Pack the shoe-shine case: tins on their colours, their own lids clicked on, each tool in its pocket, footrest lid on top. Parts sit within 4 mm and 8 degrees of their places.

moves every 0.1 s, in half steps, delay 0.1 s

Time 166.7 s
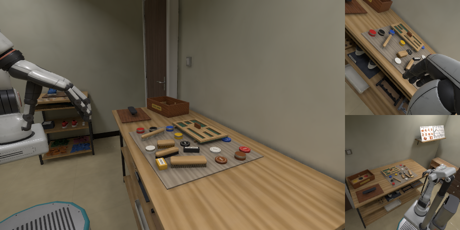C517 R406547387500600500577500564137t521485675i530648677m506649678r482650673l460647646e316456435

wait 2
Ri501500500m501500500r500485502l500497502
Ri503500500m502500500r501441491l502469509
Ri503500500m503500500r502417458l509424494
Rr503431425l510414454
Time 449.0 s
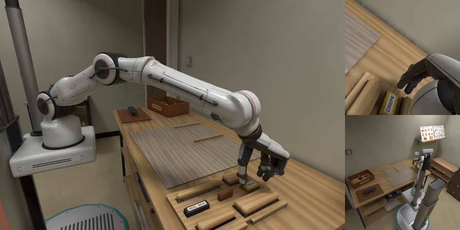C517 R570592378499600501593501536068t522522677i534611678m509611678r486557594l470555585e450507401

R494474459499536498500
R495482456497536500500
R493488458497536500500
R494498465499532498500
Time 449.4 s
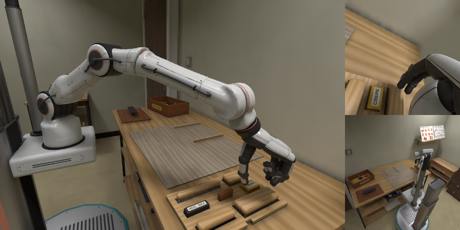C517 R569587368499600501600501509068t522522677i534611678m509611678r486557594l470555585e447500401

R494506472499526498500
R496512481497516500500
R496512491497508500500
R498508497
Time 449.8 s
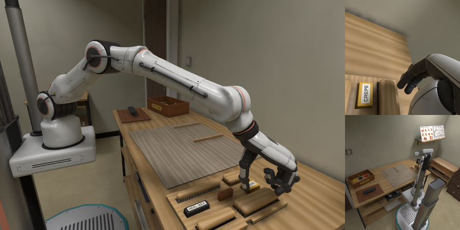C517 R569589362500600502600500492068t522522677i534611678m509611678r486557594l470555585e445498402

hold
hold
R497498502500500500500
B500501500
B500508500
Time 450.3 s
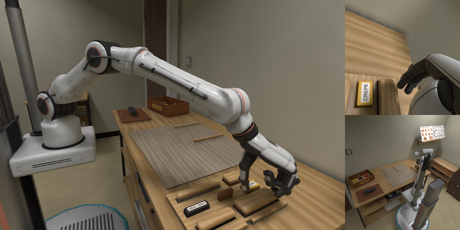C517 R569590362500600501600500492068t522522677i534611678m509611678r486557594l470555585e445498402

B500521500
B500536500
B501547500
B501555500
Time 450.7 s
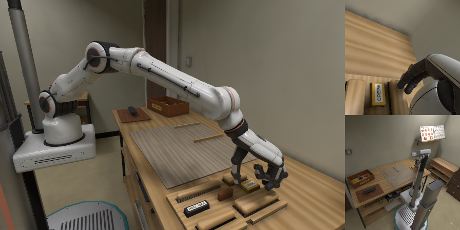C517 R564590372500600501600500492068t521522677i534611678m509611678r486557594l470555585e442498409

B501558500
B500556500
B500550499
B500540500
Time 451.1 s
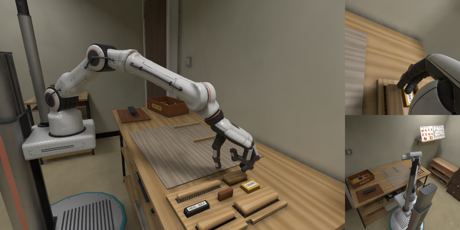C517 R554590395500600501600500492068t522522677i534611678m509611678r486557594l470555585e432498432

B500527500
B500513500
hold
hold
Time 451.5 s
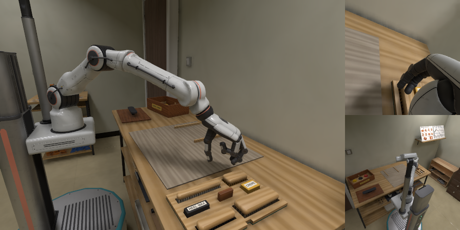C517 R550590404500600500600500491068t522522677i534611678m509611678r486557594l470555585e426498444

hold
hold
R496494495500506500500t500502500i500498500m500499500
R495494486500512500500t500507500i500493500m500493500
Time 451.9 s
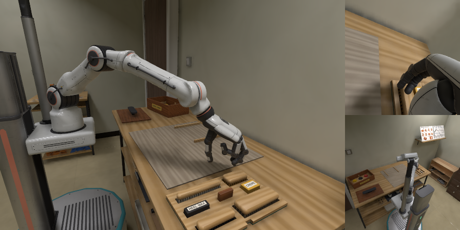C517 R550590403500600501600500491068t522522677i534611678m509611678r486557594l470555585e427498443

R494494475499522498500t500512500i500488500m500488500
R494494465499532498500t500511500i500488500m500488500
R493492460500536500500t500511500i500488500m500488500
R493492458498536501500t500510500i500489500m500489500
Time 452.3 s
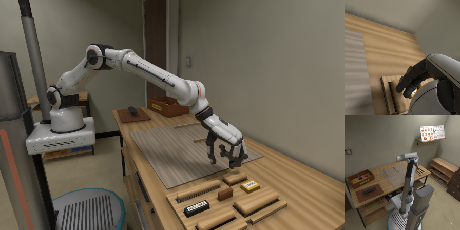C517 R549589397501600502596500472044t522533677i534598678m509598678r486557594l470555585e426497443

R493492458497536500500t500509500i500494500m500495500
R493494458497538500500t500504500i500496500m500497500
R493496458497538500500m500499500
R493496458498538501500t500505498i499496499m500496499r500500498l500501498
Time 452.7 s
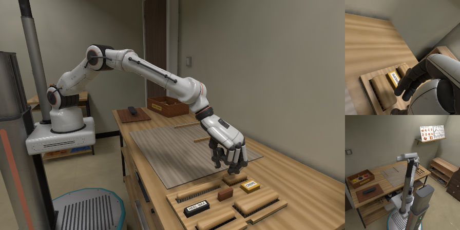C517 R548588387501600502584500446027t522543677i534590678m509590678r486557594l470555585e426498443

R493496458497536502500t499501500i500499500m500499500r499500500l500501500
R493498458496536501500r500500501
R493502458496538501500
R494502459498538501500i500501500
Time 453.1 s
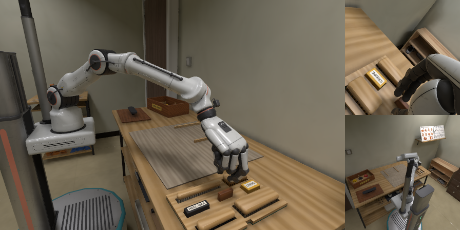C517 R547588378501600501566500425024t521544677i534588678m509589678r486557594l470556584e428502442

R495506464498532501500
R494510469496526501500
R496514481497518500500
R496514491498510501500
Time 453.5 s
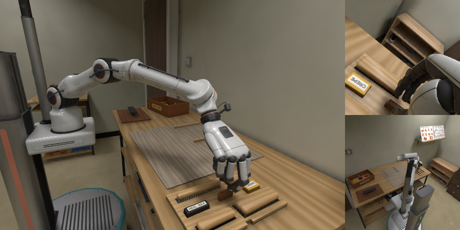C517 R546590370501600500547499412025t521543677i534589678m509589678r486557594l470556585e432510441

R496506495
hold
hold
hold
hold
